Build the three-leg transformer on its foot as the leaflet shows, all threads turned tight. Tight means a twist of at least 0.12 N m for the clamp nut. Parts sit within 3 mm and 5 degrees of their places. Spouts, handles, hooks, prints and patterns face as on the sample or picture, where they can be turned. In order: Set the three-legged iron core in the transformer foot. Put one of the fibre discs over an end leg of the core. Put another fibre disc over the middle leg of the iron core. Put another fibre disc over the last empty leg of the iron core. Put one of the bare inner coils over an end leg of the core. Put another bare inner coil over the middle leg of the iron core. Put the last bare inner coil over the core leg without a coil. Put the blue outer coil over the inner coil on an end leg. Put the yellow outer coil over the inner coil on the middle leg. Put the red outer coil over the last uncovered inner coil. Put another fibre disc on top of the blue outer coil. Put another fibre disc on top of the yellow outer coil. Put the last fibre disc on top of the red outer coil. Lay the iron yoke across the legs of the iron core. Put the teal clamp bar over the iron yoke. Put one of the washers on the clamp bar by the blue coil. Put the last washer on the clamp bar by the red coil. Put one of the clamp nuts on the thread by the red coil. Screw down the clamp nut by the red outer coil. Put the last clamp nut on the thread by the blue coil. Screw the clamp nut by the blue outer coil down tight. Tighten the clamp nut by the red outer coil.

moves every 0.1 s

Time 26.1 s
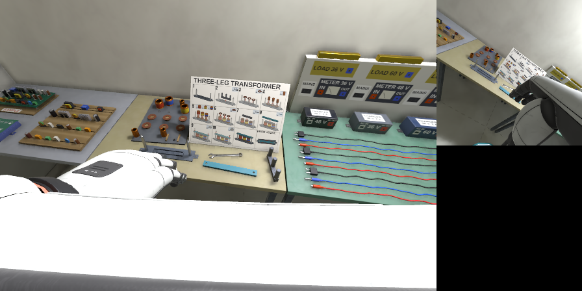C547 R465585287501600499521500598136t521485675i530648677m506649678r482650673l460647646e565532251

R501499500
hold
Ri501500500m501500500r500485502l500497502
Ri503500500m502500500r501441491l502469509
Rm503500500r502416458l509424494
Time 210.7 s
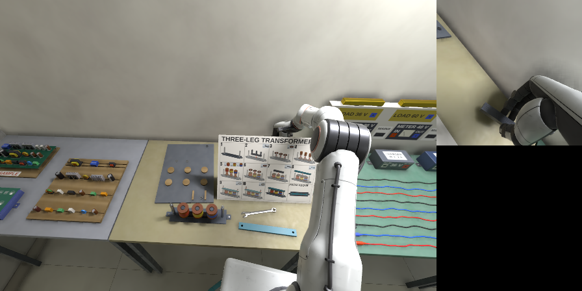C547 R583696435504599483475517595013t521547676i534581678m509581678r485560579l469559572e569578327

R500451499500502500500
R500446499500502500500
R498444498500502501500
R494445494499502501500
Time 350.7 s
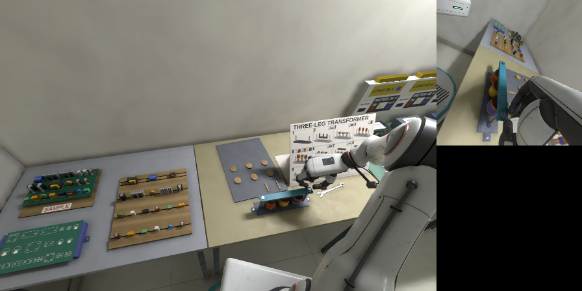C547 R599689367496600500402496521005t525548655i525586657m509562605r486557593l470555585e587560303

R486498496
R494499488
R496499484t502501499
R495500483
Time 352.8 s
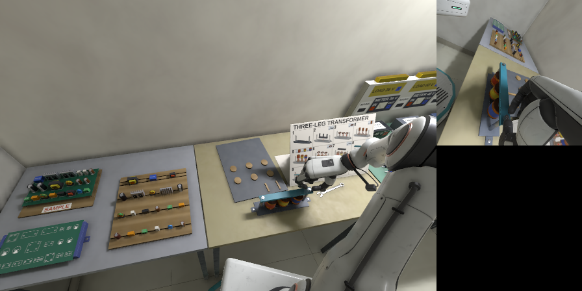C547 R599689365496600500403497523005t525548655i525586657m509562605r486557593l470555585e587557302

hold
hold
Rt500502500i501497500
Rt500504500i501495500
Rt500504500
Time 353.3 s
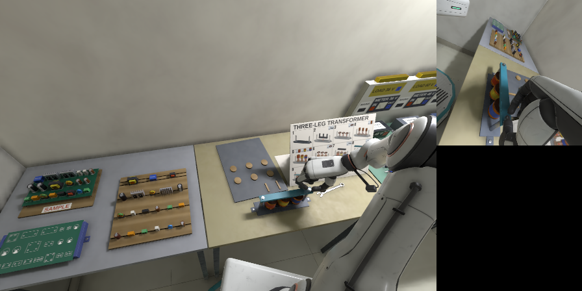C547 R599689364496600500403497523002t525550655i526583657m509562605r486557593l470555585e587557301

Rt500504500i500495500
Rt500499500i500495500
Rt500498500i500495500
Rt500503498i500496498l500500499
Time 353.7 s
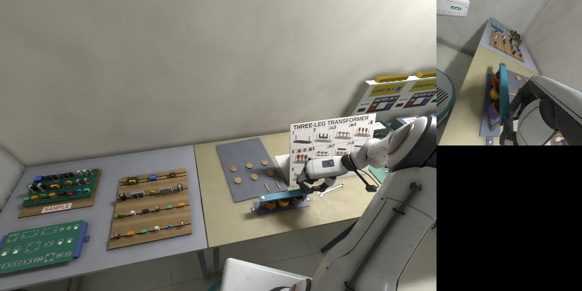C547 R599689364496600500403496523000t525551655i526579658m509562605r486557593l470555585e587557301

Rm500500498r500500498l500501498
Rt500505498i501496497m500500497r500500497l500501497
Ri501496498
Rm500500498r500500498l501500498
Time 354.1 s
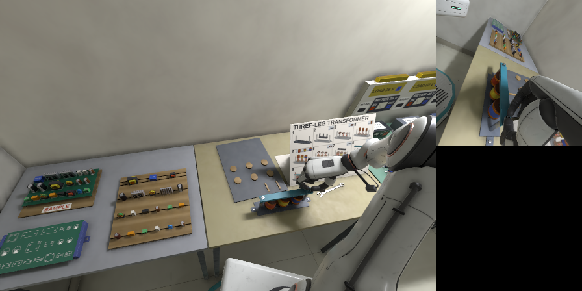C547 R599689364496600500403497523000t524552654i526579657m509562602r486557591l469556582e587557301

Rt501505498i501495497m500500498
hold
Rt501506498i501494497m500500498r500501498l500501498
R500499499501501500500
Rt501507497i501493496m500500498r500501498
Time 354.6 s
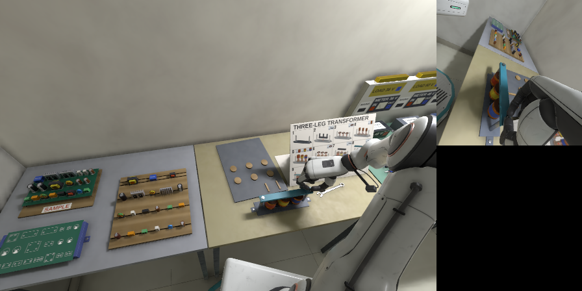C547 R599689364496600501403496524000t525552654i526579657m509562600r486558588l469557580e587557301

R499499499500501500500
R499499499500502500500t501508496i502491495r500500499l501500499
hold
R500499499500501500500t501510496i502490495m500500499r500500499
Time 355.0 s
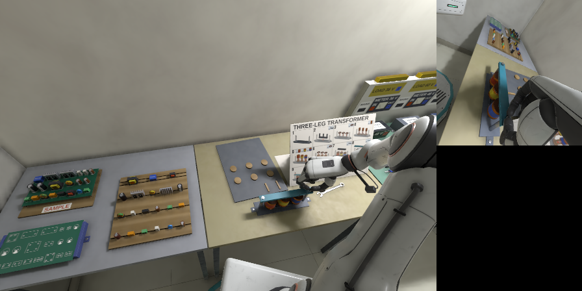C547 R599689364497600501403496526000t525552654i527579657m509562598r486558587l470557579e586557301

R500499499500501500500
Rt501511495i501489494m500500498r500501498l500500499
R499500499500501500500
R499500499500502500500t502512494i503488493l500500499
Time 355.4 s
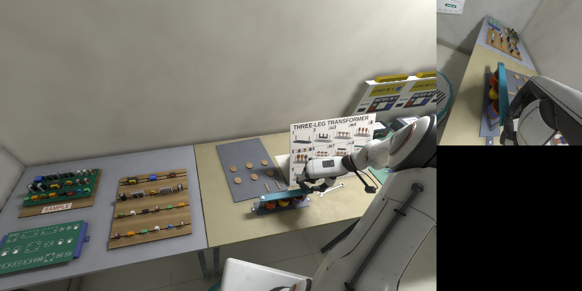C547 R599689364496600500404496528000t524552655i526579657m510562597r486559586l469557578e586556301

R500500499500504500500
R500500499500505500500t502513494i503487493m500500499r499500499l501501499
R499500498500505500500
R499500498500505500500t501514493i501486492m500500498r500501499
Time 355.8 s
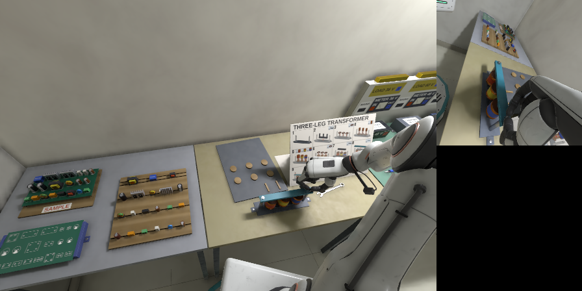C547 R599689365497600501406497534000t525552655i528579657m510562596r486559585l470558577e586556299

R499500498500506500500
R499500498501506500500t502516492i502485491r500501499l500500499
R499500499501506500500
R499500499500506500500t502517491i502484490m500500499r499500498l500500499
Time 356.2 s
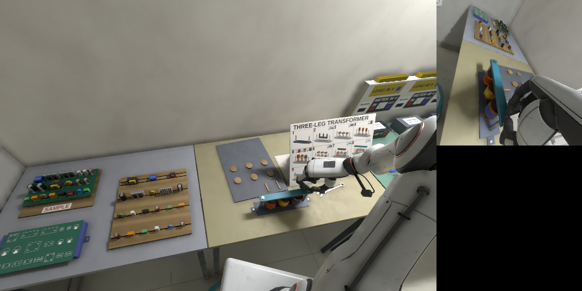C547 R599689365497600501410496542000t525552655i530578657m510562594r486560584l469558576e586554298

R499500498500506500500
R499500498500506500500t502518491i500483490m500501498l501500499
R500500499500505500500
R499500499500505500500t504519490i502482489r500501499l501501499
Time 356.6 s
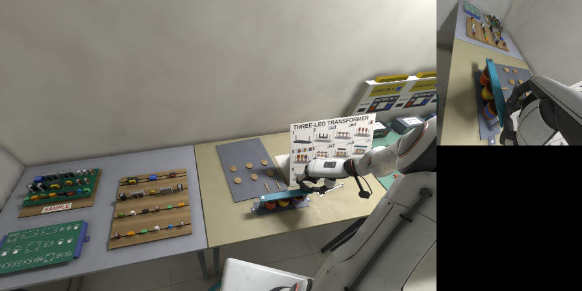C547 R599689365496600501413496550000t525552655i532577657m510563592r485559583l469558575e585553296

R499500498500506499500
R499500499500506499500t504521488i499482488m500500499r500501499
R501500500501509500500
R501501500501512500500
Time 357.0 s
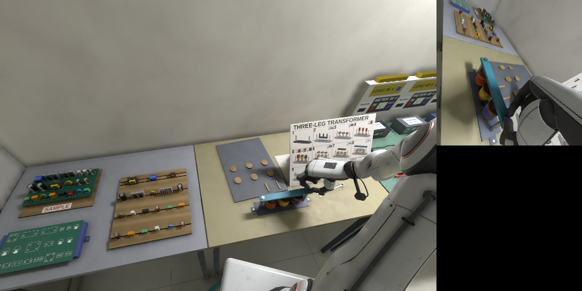C547 R599688364497600502420497560000t525552655i526578657m510563591r486560582l469559575e584551295

R500501500500514500500t504523487i504480488m500500499r500501498l500500499
R500501499500514500500
R500501499500514500500t504524486i504480487m500500499l500500498
R500501499500514500500
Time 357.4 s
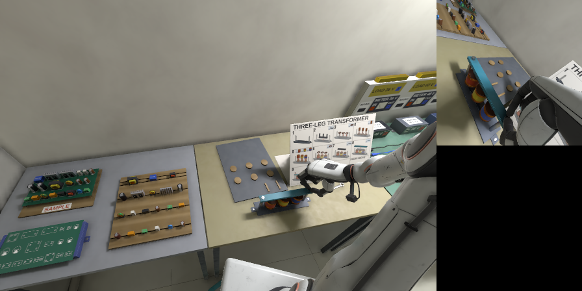C547 R600689365497600501434497575000t525552655i527578657m510563591r486561580l469559573e582548292

R500501499500514500500t504525485i503479486m500501499
R500501499501514499500
R500501499501514499500
R500500499500513500500
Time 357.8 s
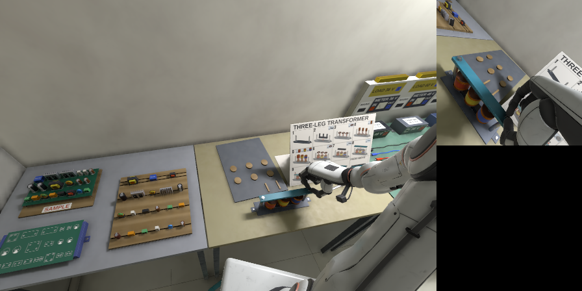C547 R600689365498600503451497587000t524552655i528578657m510564590r486561580l469559573e580545289

R500501499500514500500
R500501499500514500500
R500501499500514500500
R500500499500513499500
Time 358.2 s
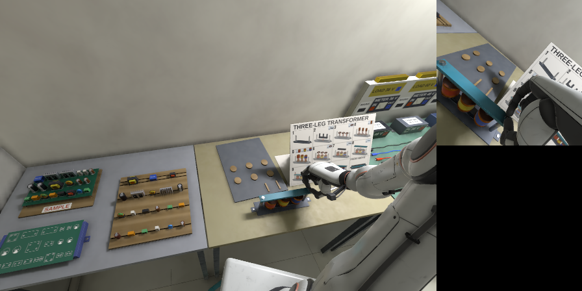C547 R600689364498600503471497596000t524552655i528578657m510564590r486561580l469559573e577543286

R500500499500514499500
R500500499500514500500
R500500499500514500500t506525485i503479487m500500499r500501499
R500500499500514500500
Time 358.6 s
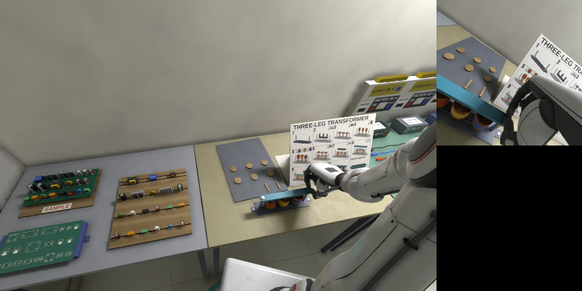C547 R600689364499600503491497600000t524552655i526578657m510564589r486561580l469559572e573540284

R500500499500513499500
R500500499500513499500
R500500499500514499500
R499500499500514500500
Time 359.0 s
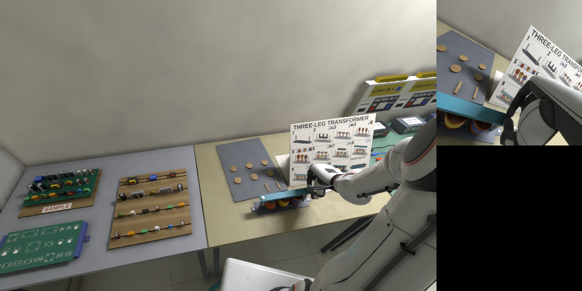C547 R601689364500600503512497599000t524552655i526578657m510564589r486562580l469559572e570539283

R499500499500512500500
R499500499500510500500
R499500499500506499500
hold
